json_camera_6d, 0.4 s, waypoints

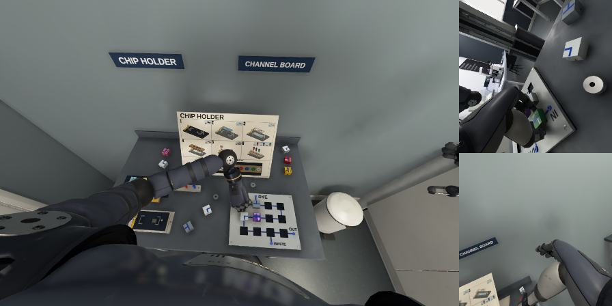R 452 32 330, -59 -26 76, 64 -73 25, 96, tips 15 -12 123, 21 106 124, 4 106 125, -13 107 122, -28 104 102. L 61 215 671, 46 54 71, 7 -82 57, 18, tips 15 -22 124, 15 -67 125, 7 -44 63, -10 -42 56, -22 -42 51. Base. Head 12 54. Camera 698, 0 -58 -81
{"right": {"position": [0.452, 0.032, 0.330], "rotation": [-0.492, -0.634, -0.596, 0.636, -0.729, 0.251], "gripper": 0.096, "thumb": [0.015, -0.012, 0.123], "index": [0.021, 0.106, 0.124], "middle": [0.004, 0.106, 0.125], "ring": [-0.013, 0.107, 0.122], "little": [-0.028, 0.104, 0.102]}, "left": {"position": [0.061, 0.215, 0.671], "rotation": [-0.885, 0.214, 0.413, 0.070, -0.816, 0.574], "gripper": 0.018, "thumb": [0.015, -0.022, 0.124], "index": [0.015, -0.067, 0.125], "middle": [0.007, -0.044, 0.063], "ring": [-0.010, -0.042, 0.056], "little": [-0.022, -0.042, 0.051]}, "base": [0.000, 0.000, 0.000], "head": [0.210, 0.951]}

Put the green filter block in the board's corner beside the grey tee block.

{"right": {"position": [0.452, 0.032, 0.330], "rotation": [-0.492, -0.634, -0.596, 0.636, -0.729, 0.251], "gripper": 0.096, "thumb": [0.015, -0.012, 0.123], "index": [0.021, 0.106, 0.124], "middle": [0.004, 0.106, 0.125], "ring": [-0.013, 0.107, 0.122], "little": [-0.028, 0.104, 0.102]}, "left": {"position": [0.061, 0.212, 0.667], "rotation": [-0.887, 0.210, 0.411, 0.072, -0.817, 0.572], "gripper": 0.022, "thumb": [0.015, -0.021, 0.124], "index": [0.015, -0.072, 0.125], "middle": [0.007, -0.044, 0.063], "ring": [-0.010, -0.043, 0.056], "little": [-0.022, -0.042, 0.051]}, "base": [0.000, 0.000, 0.000], "head": [0.209, 0.949]}
